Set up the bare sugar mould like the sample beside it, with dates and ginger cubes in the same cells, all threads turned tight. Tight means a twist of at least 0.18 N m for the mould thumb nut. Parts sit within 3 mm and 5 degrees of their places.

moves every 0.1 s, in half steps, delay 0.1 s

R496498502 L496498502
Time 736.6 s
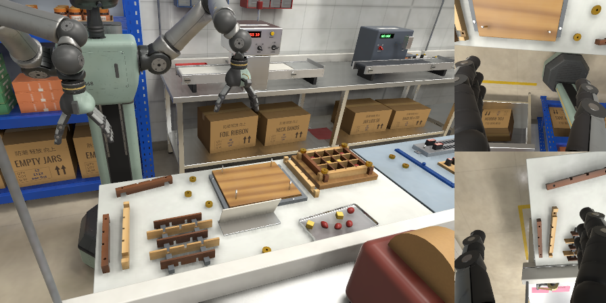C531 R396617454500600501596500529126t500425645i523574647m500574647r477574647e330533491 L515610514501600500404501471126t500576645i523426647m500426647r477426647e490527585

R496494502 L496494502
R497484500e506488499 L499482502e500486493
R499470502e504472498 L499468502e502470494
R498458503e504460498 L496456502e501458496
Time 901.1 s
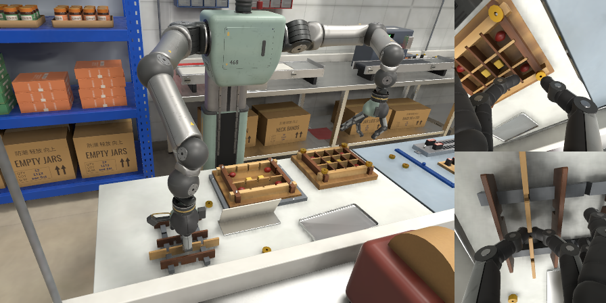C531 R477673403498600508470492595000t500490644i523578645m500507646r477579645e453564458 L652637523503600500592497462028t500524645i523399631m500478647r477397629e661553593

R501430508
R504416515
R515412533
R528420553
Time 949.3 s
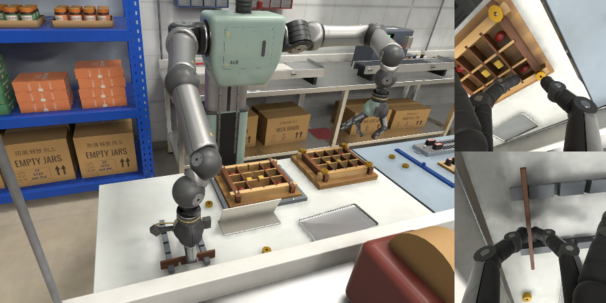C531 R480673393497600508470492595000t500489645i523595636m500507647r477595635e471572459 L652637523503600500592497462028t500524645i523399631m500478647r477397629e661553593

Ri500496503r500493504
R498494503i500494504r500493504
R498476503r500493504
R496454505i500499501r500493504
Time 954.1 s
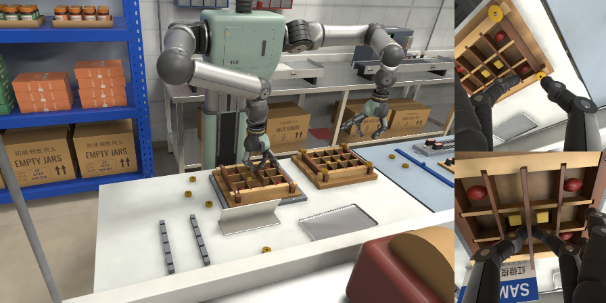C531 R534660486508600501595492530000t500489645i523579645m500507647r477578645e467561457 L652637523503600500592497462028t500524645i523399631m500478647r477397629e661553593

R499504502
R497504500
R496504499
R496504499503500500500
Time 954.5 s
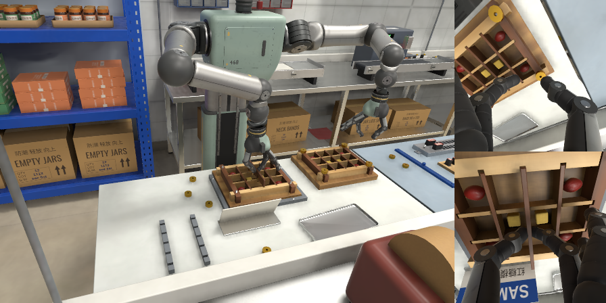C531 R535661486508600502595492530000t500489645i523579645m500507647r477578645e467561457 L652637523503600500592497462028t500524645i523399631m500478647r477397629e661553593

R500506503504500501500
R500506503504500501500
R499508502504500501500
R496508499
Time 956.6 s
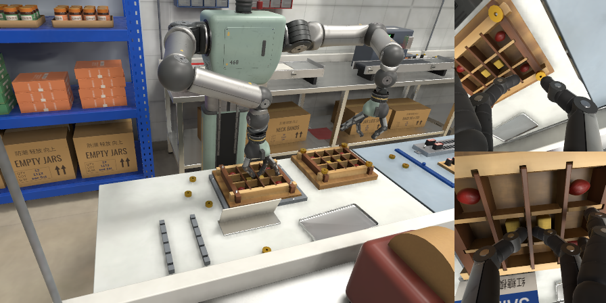C531 R535666486507600506595492530004t500487645i523579645m500509647r477578645e467565458 L652637523503600500592497462028t500524645i523399631m500478647r477397629e661553593

Rt500496499m500504499
Rt500495500
Rt500497500i500506497m500504500r500506497
Rt500499500i500513492r500514492
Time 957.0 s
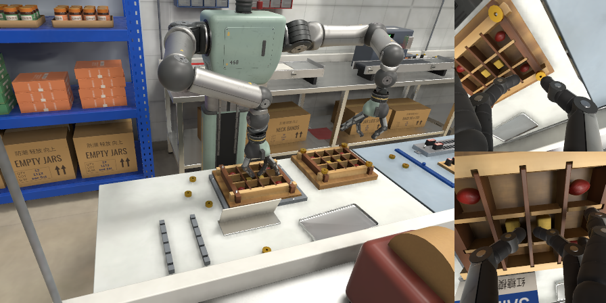C531 R535666486507600506595492530011t500484644i523579645m500512646r477578645e467565458 L652637523503600500592497462028t500524645i523399631m500478647r477397629e661553593

R496488499t500501500i500517489r500514492
R493472500i500516489r500513491
R481464491500492500500t500496501i500511492m500505500r500512491
R465466477499478502500t500492501i500507494m500508500r500510493
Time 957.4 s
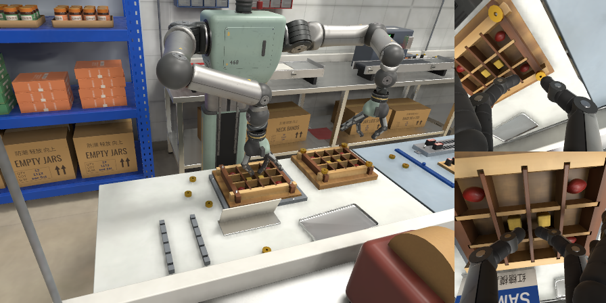C531 R534662485507600506595492531013t500484644i523597634m500514647r477594636e466563457 L652637523503600500592497462028t500524645i523399631m500478647r477397629e661553593

R448474462496454502500t500489500m500511500e458462497
R434482455496424502500t500490500i500503498m500509500r500503498e452458502
R429488451496408502500m500506500
R428494450496404502500
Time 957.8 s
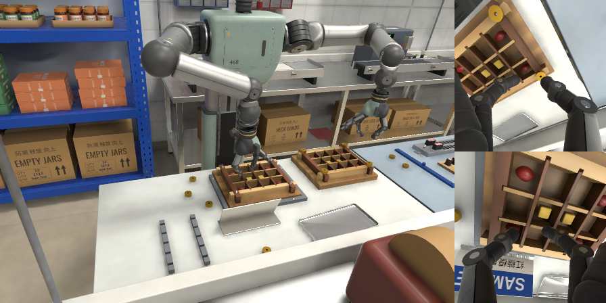C531 R522657477503600506573494569033t500474645i523602629m500525647r477602630e456555457 L651637523503600500592497462028t500524645i523399631m500478647r477397629e661553593

R428498450496402502500
R426500449496398502500e449472510
R426504449496400499500e451478514
R426510449496402499500e449484515
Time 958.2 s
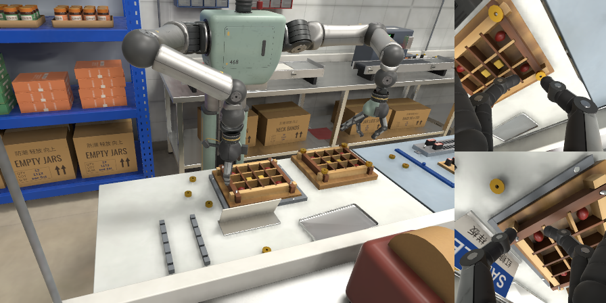C531 R506657465499600504506496600038t500471645i523603629m500527647r477602629e444549460 L652637522503600500592497462028t500524645i523399631m500478647r477397629e661553593

R434520455497420498500e455496514
R448530462497446498500e457512511
R463534476497472498500e470530508
R480534490e485538504
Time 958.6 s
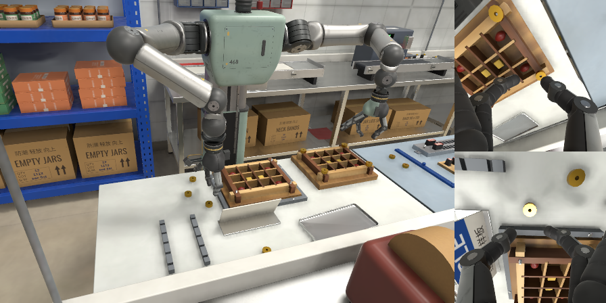C531 R493662456499600501457499590038t500471645i523603629m500527647r477602629e433549463 L651637523503600500592497462028t500524645i523399631m500478647r477397629e661553593

R494522498 Le501498496
R499508502
hold
hold
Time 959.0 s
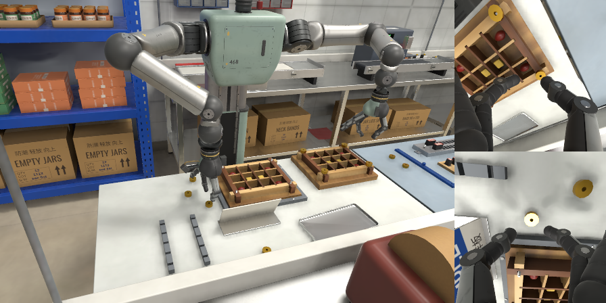C531 R492666455500600501455499589038t500471645i523603629m500527647r477602629e431553463 L652637522503600500592497462028t500524645i523399631m500478647r477397629e661553593

hold
R498514503
R496530505500498500500
R495538504
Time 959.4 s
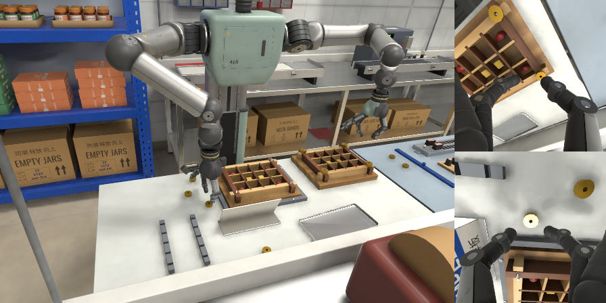C531 R492669456500600501455499589038t500471645i523603629m500527647r477602629e431554463 L651637523503600500592497462028t500524645i523399631m500478647r477397629e661553593

R498540503
R498534503
R496524502
R499512502
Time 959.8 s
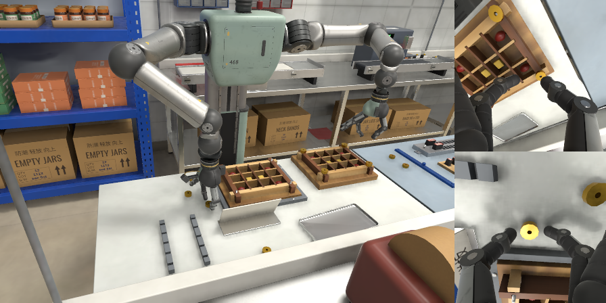C531 R492677456499600501454499589038t500471645i523603629m500527647r477602629e433559462 L652637522503600500592497462028t500524645i523399631m500478647r477397629e661553593

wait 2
Rt500502500m500498500
Rt500505500m500495500
Rt500508500m500491500
Rt500505500m500496500
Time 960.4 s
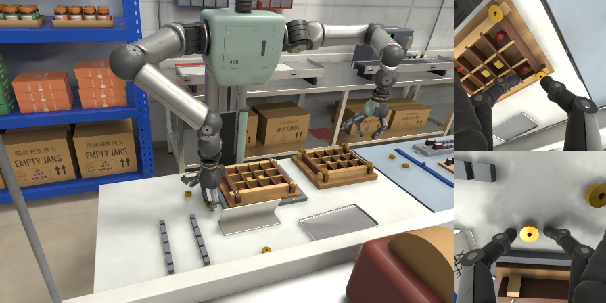C531 R492678456500600501455499589035t500473645i523603629m500525646r477602629e433560462 L651637523503600500592497462028t500524645i523399631m500478647r477397629e661553593

Rt500504499i500499501m500494498r500499501
Rt500508498i500496503m500490497r500496504
Rt500509497i500493506m500487496r500494505
Ri500494505m500489497r500493505
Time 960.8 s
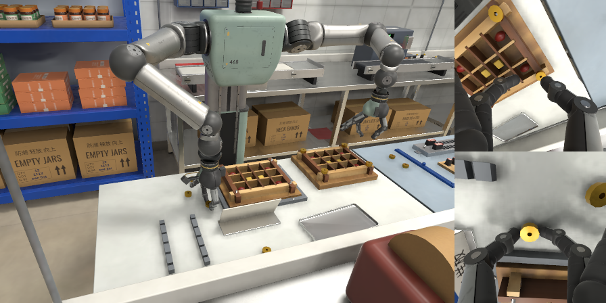C531 R492678456500600501455499589024t500477644i523601630m500519646r477601630e433560462 L652637523503600500592497462028t500524645i523399631m500478647r477397629e661553593

Rt500508498i500494505r500494505
Ri500494505r500493505
Ri500493505m500489496r500493504
R497496500r500493504
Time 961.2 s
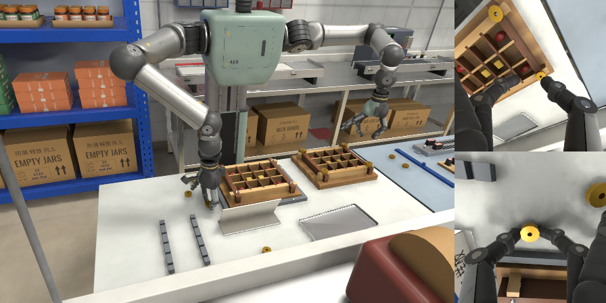C531 R492678456500600501455499589022t500479644i523594637m500518646r477594637e433560462 L652637523503600500592497462028t500524645i523399631m500478647r477397629e661553593

R497480500r500493504
R500460503i500497502r500493504
R509444511r500493504
R518438523500496500500
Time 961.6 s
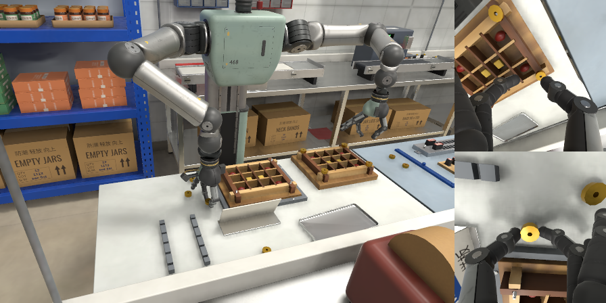C531 R492674456500600501454499589022t500479644i523589640m500518646r477585642e432558463 L651637522503600500592497462028t500524645i523399631m500478647r477397629e661553593

R536444539500486500500r500496502
R553454553500476500500
R564466561500468500500
R569478568500464500500e580486482
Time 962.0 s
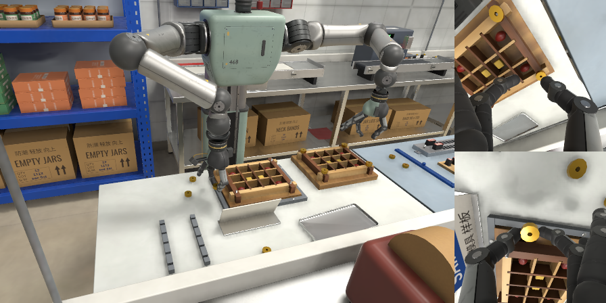C531 R500662464500600500446500584022t500479644i523587641m500518646r477579645e436552461 L651637523503600500592497462028t500524645i523399631m500478647r477397629e661553593

R570484571500464500500e591490484
R569488572500464500500e593494488
R569490572501462498500
R568492569501462498500
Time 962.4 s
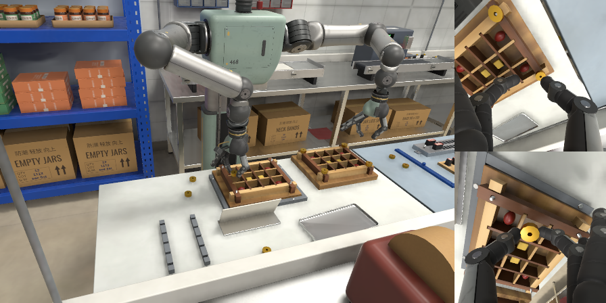C531 R516658478500600500425500566022t500479644i523587641m500518646r477579645e455549458 L652637523503600500592497462028t500524645i523399631m500478647r477397629e661553593

R568492569500462500500
R570490571500462500500
R568490569501464498500
R569492568501464498500
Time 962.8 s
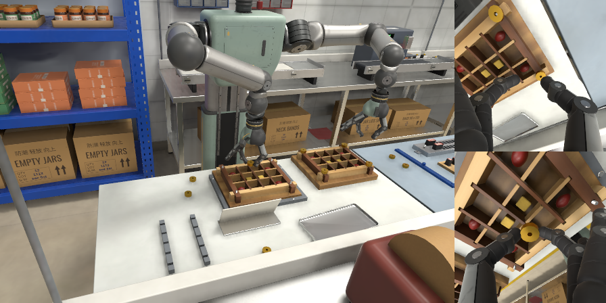C531 R531656493500600500409500542022t500479644i523587641m500518646r477579645e477550459 L652637523503600500592497462028t500524645i523399631m500478647r477397629e661553593

R566496565500468500500e595496529
R562500565500474500500
R553504556501484498500
R543510543501492498500
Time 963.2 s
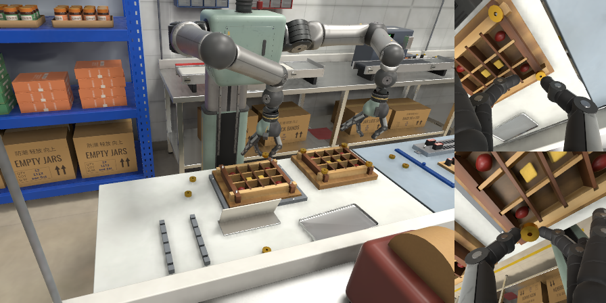C531 R547655508500600501402499518022t500479644i523587641m500518646r477579645e498550465 L652637523503600500592497462028t500524645i523399631m500478647r477397629e661553593

R526518526
R509522511
R500514503
hold
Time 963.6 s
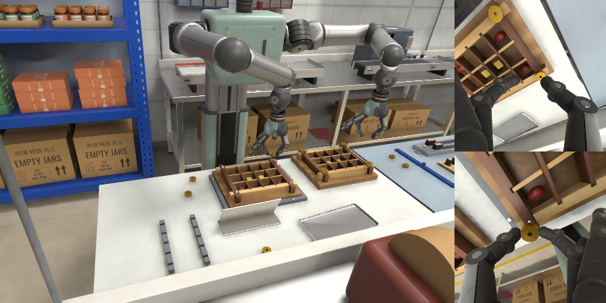C531 R554659514500600501401500515022t500479644i523587641m500518646r477579645e506554469 L652637523503600500592497462028t500524645i523399631m500478647r477397629e661553593

hold
hold
R496500502
R496502499500502500500
R494504498
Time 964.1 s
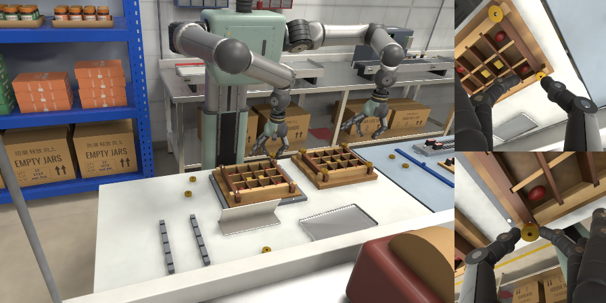C531 R554660514500600501401500515022t500479644i523587641m500518646r477579645e506554469 L652637523503600500592497462028t500524645i523399631m500478647r477397629e661553593

R496506499
R497508500
R499508502
R499508502
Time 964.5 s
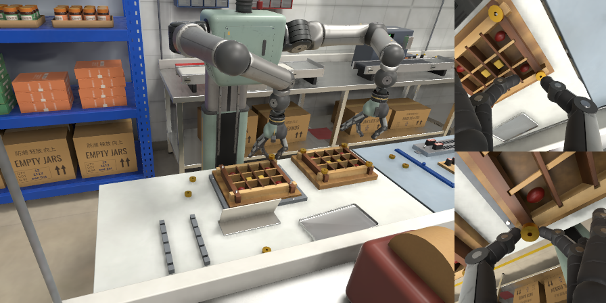C531 R553661513500600501401500516022t500479644i523587641m500518646r477579645e506555468 L652637523503600500592497462028t500524645i523399631m500478647r477397629e661553593

R499506502
R497506500
hold
hold
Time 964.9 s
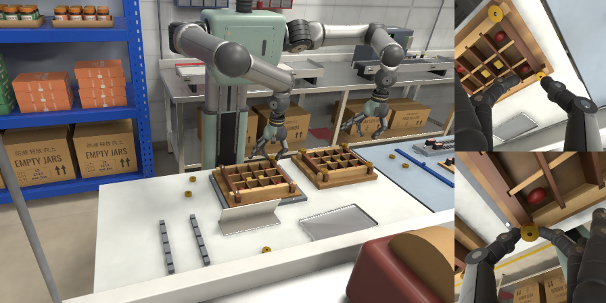C531 R554663514500600501401500516022t500479645i523587641m500518646r477579645e506557469 L652637523503600500592497462028t500524645i523399631m500478647r477397629e661553593

hold
Rt500504499m500495499
Rt500501500m500499500
Rt500499500m500501500
hold
Rt500499500m500501500
Rt500499500m500501500
Rt500497500m500503500
hold
Ri500502499m500503500r500503499
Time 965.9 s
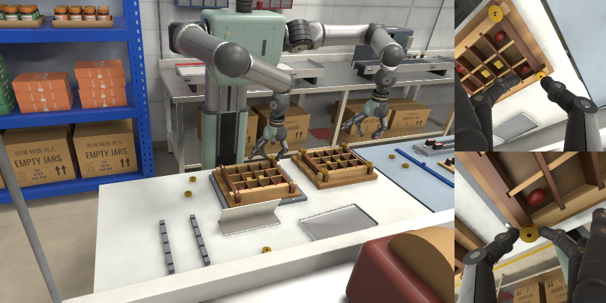C531 R553663513500600501401500516028t500475645i523587641m500521646r477579645e506557468 L652637523503600500592497462028t500524645i523399631m500478647r477397629e661553593

Ri500508494r500513493
R498488503i500511492m500502501r500514492 L487498501t500504500m500496500
R498470503r500512492 L467500498500498500500
R490460497r500510493 L445504494500492500500
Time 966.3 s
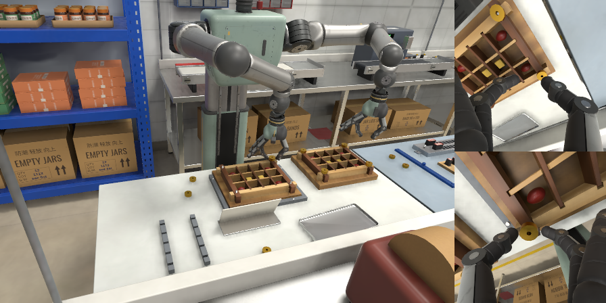C531 R553662514500600501401500516032t500474645i523594637m500524646r477591639e506556468 L650638522503600500592497462031t500525645i523399631m500476647r477397629e661552593

R474464488i500504496m500501500r500510492 L425506490500482503500
R455474477499504502500t500498500i500504496m500503500 L411508487500466503500
R439480465500510500500 L396508484502450501500
R422488458500520500500t500498500i500506495r500503497 L386510479502438501500
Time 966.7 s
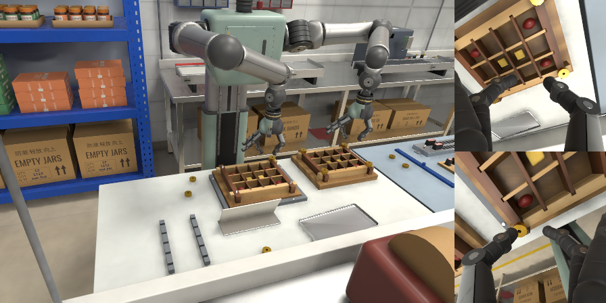C531 R547655510500600501402500518035t500473645i523597634m500526647r477600632e500551466 L633640520502600500598498480036t500528645i523399631m500474647r477397629e662548585

R406492449500532500500 L382512476502432501500
R398494446500538500500r500504496e387488472 L383512474502430501500
R398498446500540500500e381488480 L384512473500430500500
R400498447500540500500r500503498 L386512474500432500500
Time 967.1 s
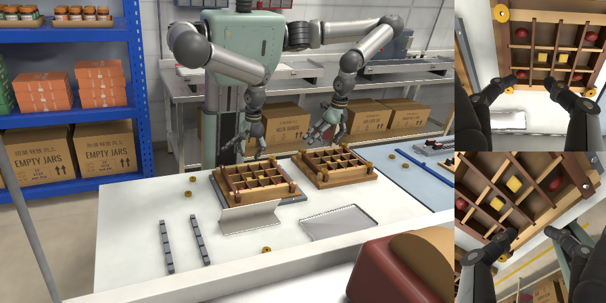C531 R526653499500600501409500541038t500472645i523602630m500527647r477600632e478548459 L608643515502600500595499531036t500528645i523399631m500474647r477397629e659542561

R398498446499540502500 L385510478500432500500
R397500445499540502500 L382510486500430500500e430498372
R396500446500540500500 L380512495500430500500e415502376
R396500446500540500500 L384514503500436500500e408512389
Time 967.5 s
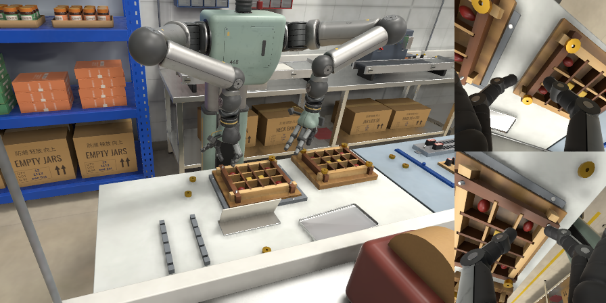C531 R504653487500600501426500567038t500472645i523603629m500527647r477602630e449548459 L582646510501600499568500574036t500528645i523399631m500474647r477397629e646540532

R397502445500540500500 L391514510500446497500
R403510447499538502500 L405516512498460499500
R412520454499530502500e410512549 L424518509497478500500
R431530462499522502500 L449522505
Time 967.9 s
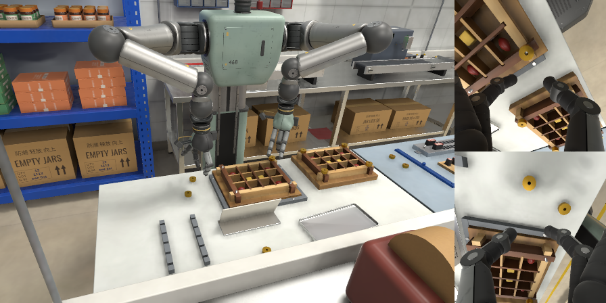C531 R482655475500600501448500585038t500472645i523603629m500527647r477602629e420549469 L559650512502600498538501592036t500528645i523399631m500474647r477397629e625543509

R454538474e456532527 L476524502500498500500
R473540486499504502500e478538514 L494520501
R489534495 L500510503
R498522499
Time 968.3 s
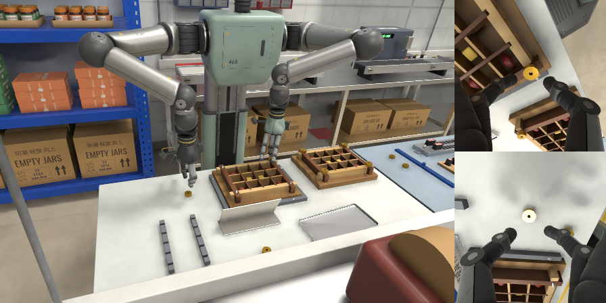C531 R472664470500600501455499589038t500472645i523603629m500527647r477602629e409555476 L554654512502600498536501593036t500528645i523399631m500474647r477397629e616548503

hold
hold
hold
hold
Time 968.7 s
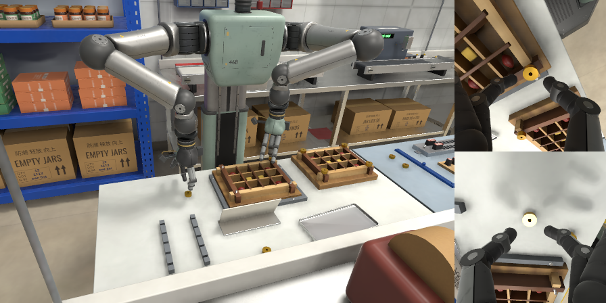C531 R472666469500600500455500589038t500472645i523603629m500527647r477602629e409557476 L554654512502600498536501593036t500528645i523399631m500474647r477397629e616548503

hold
R505498504 L503500502
R506498505 L505500504
hold
hold
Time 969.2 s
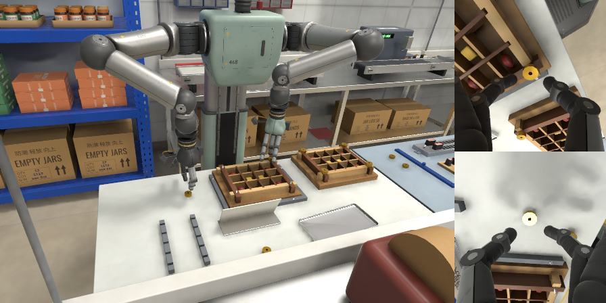C531 R473666470500600500455500589038t500472645i523603629m500527647r477602629e410557475 L554655512502600498536501593036t500528645i523399631m500474647r477397629e616548503

hold
R500514500
R500530500
R500538500
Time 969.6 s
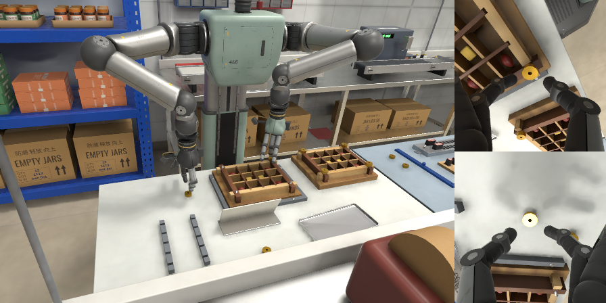C531 R472668469500600500455500589038t500472645i523603629m500527647r477602629e410557475 L554655512502600498536501593036t500528645i523399631m500474647r477397629e617548503

R502540501
R500534503
R500524503
R500512503
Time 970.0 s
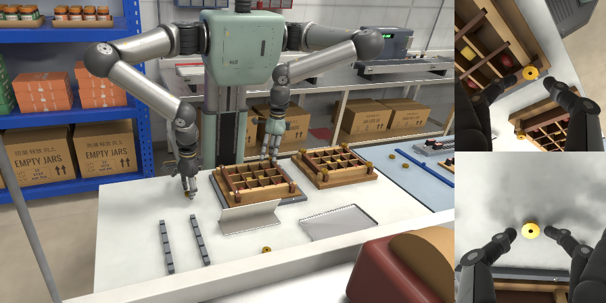C531 R472676469500600500455499589038t500472645i523603629m500527647r477602629e412562474 L554655512502600498536501593036t500528645i523399631m500474647r477397629e617548503

hold
hold
Rt500504500m500496500
Rt500508500m500493500
Rt500506500m500489500
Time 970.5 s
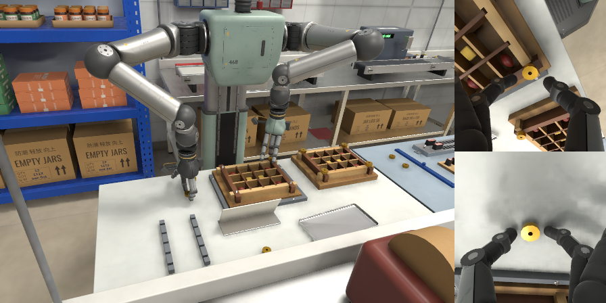C531 R472677469500600500455500589035t500473645i523603629m500526647r477602629e412563474 L554655512502600498536501593036t500528645i523399631m500474647r477397629e617548503

Rt500506500m500495500
Rt500506500m500494500
Rt500503499i500499500m500496498
Rt500506498i500497502m500490497r500496504
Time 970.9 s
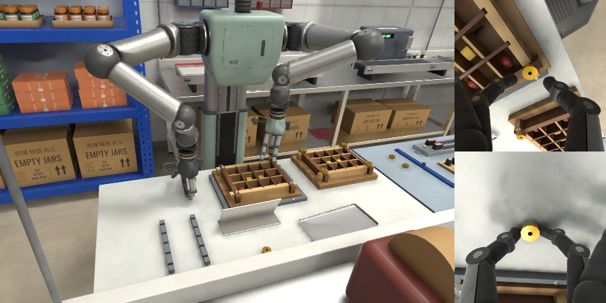C531 R472677469500600500455500589023t500479645i523603629m500520647r477602629e412563474 L554655512502600498536501593036t500528645i523399631m500474647r477397629e617548503

Rt500508497i500494505m500486495r500494505
Ri500494505r500494505
Rt500509497i500494505m500486495r500494505
Ri500494505r500494505
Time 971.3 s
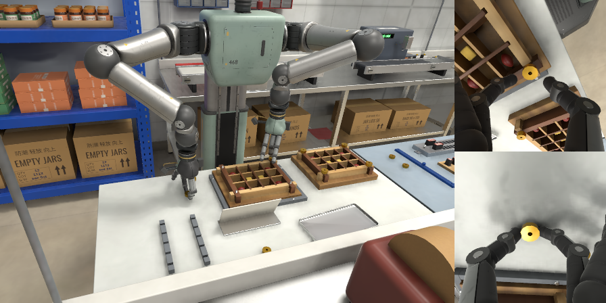C531 R472677469500600500455500589021t500479645i523597634m500518647r477597634e412563474 L554655512502600498536501593036t500528645i523399631m500474647r477397629e617549503

Ri500493505r500493505
hold
R503488502i500495503
R506468502i500494503r500496502
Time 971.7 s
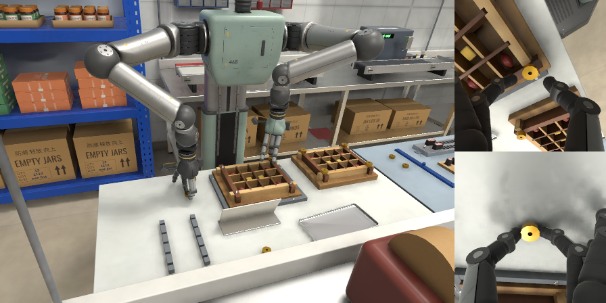C531 R472677469500600500455500589021t500480645i523589640m500518647r477589640e412563474 L554655512502600498536501593036t500528645i523399631m500474647r477397629e617548503

R521452498500482500500
R542448493500452500500i500494503r500495503e536468477
R557454490500424500500i500494503r500495503e552468466
R561464487500406500500e559470466
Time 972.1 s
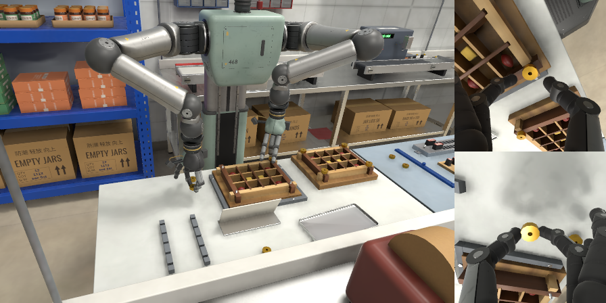C531 R479668468500600500434500576021t500480645i523583643m500518647r477585642e415558472 L554654512502600498536501593036t500528645i523399631m500474647r477397629e617548503

R564468487500398500500i500496502
R563472489500398500500
R563474489500396500500
R564476487498396499500
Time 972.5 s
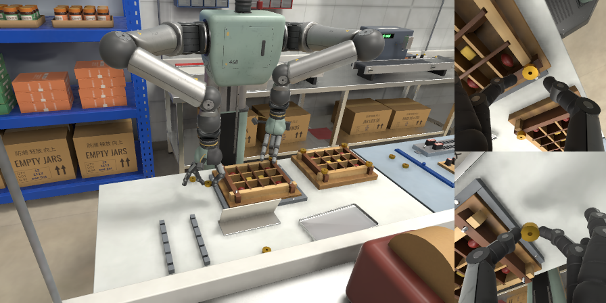C531 R492662465500600501400500509021t500480645i523579645m500518647r477582644e428552465 L554655512502600498536501593036t500528645i523399631m500474647r477397629e617548503

R567478487498396499500e569472481
R568480488500394500500e575470482
R565484488500412500500e567478487 L502498501
R561492487500442500500
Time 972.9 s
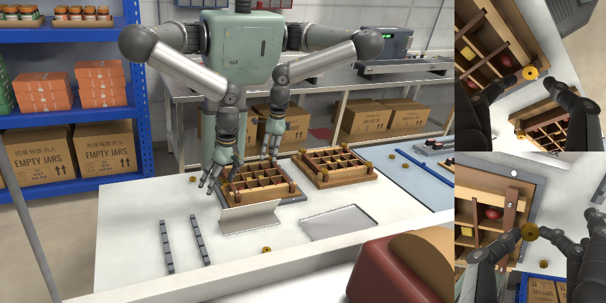C531 R507657461500600501423501436021t500480645i523578645m500518647r477582644e443546460 L554655512502600498536501593036t500528645i523399631m500474647r477397629e616549503

R546502491500468500500
R527516497
R510518500498498499500
hold
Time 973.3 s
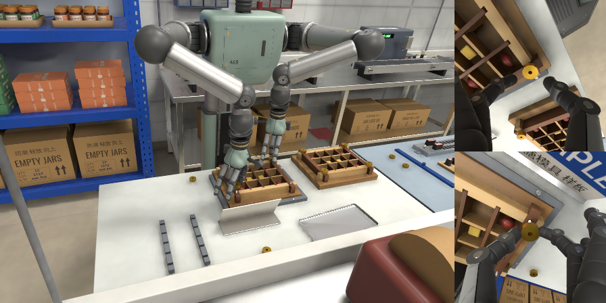C531 R515659459500600501438501421021t500480645i523578645m500518647r477582644e453546458 L554654512502600498536502593036t500528645i523399631m500474647r477397629e617548503

hold
hold
hold
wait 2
R499498502
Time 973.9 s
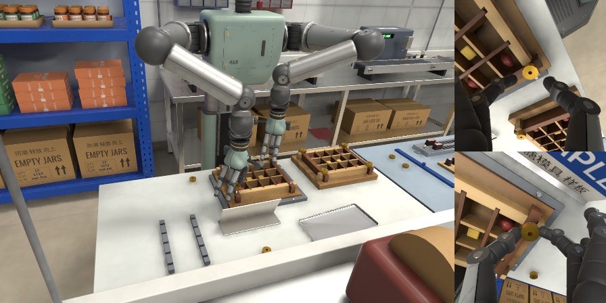C531 R515660459500600500438500421021t500480645i523578645m500518647r477582644e454547458 L554654512502600498536501593036t500528645i523399631m500474647r477397629e617548504

hold
R499498502
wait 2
R500500503
R500502503
R500504503
R500506503
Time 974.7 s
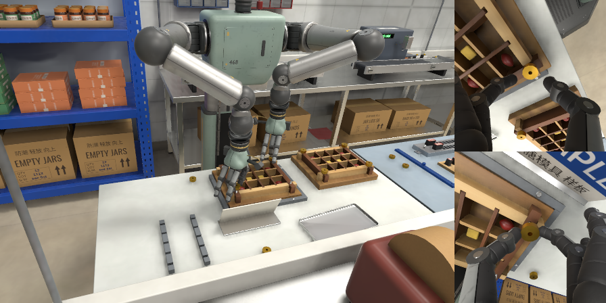C531 R515660459500600500438500421021t500480645i523578645m500518647r477582644e453547458 L554654512502600498536501593036t500528645i523399631m500474647r477397629e617548504

R499508502
R499508502
R500508503
R500506503
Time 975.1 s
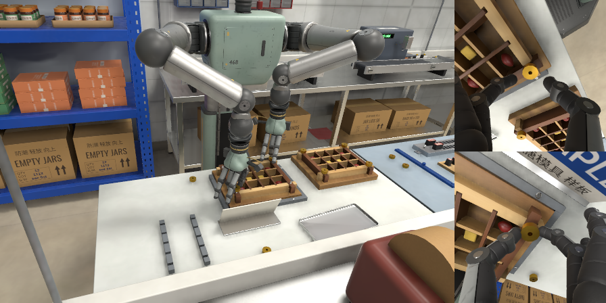C531 R515662459500600500438500421021t500480645i523578645m500518647r477582644e454548458 L554654512502600498536502593036t500528645i523399631m500474647r477397629e617548504

R500506503
hold
R499498502
hold
hold
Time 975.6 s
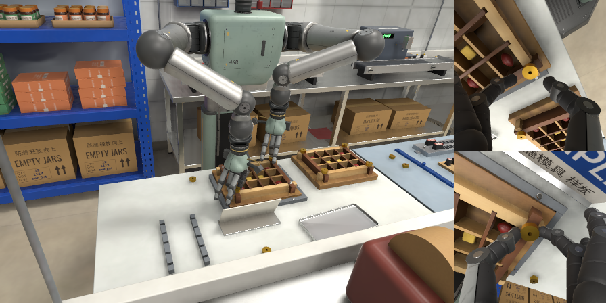C531 R515663459500600500438500421021t500479645i523578645m500518646r477582644e454549458 L554654512502600498536502593036t500528645i523399631m500474647r477397629e617548504

R499500502500502500500 L500516500500502500500
R499498502500504500500 L500532500
L500534503499498502500
L500528503499492502500t500499500i500498498m500502500
